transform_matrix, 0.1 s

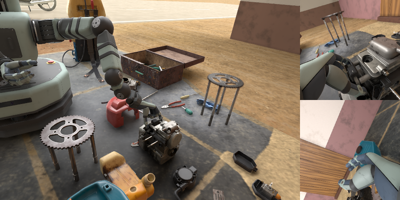R 473 111 422, 48 83 29, 86 -37 -37, 34, tips 13 16 105, 19 63 105, 6 62 105, -9 34 55. L 559 519 143, 53 10 -84, 19 -98 0, 48, tips 12 2 104, 13 -80 105, 5 -37 62, -8 -34 56. Camera 1103 145 646, -73 46 -51, 50 86 6
right matrix: 0.198 0.856 0.478 0.473 -0.422 -0.366 0.830 0.111 0.885 -0.365 0.289 0.422; gripper: 0.034; thumb: 0.013 0.016 0.105; index: 0.019 0.063 0.105; middle: 0.006 0.062 0.105; ring: -0.009 0.034 0.055
left matrix: 0.829 0.188 0.527 0.559 0.160 -0.982 0.099 0.519 0.536 0.002 -0.844 0.143; gripper: 0.048; thumb: 0.012 0.002 0.104; index: 0.013 -0.080 0.105; middle: 0.005 -0.037 0.062; ring: -0.008 -0.034 0.056

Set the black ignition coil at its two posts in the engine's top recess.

right matrix: 0.198 0.856 0.478 0.473 -0.421 -0.366 0.830 0.111 0.885 -0.365 0.288 0.422; gripper: 0.033; thumb: 0.012 0.016 0.105; index: 0.019 0.062 0.105
left matrix: 0.829 0.188 0.527 0.555 0.160 -0.982 0.099 0.518 0.536 0.002 -0.844 0.148; thumb: 0.013 0.002 0.104; index: 0.013 -0.082 0.105
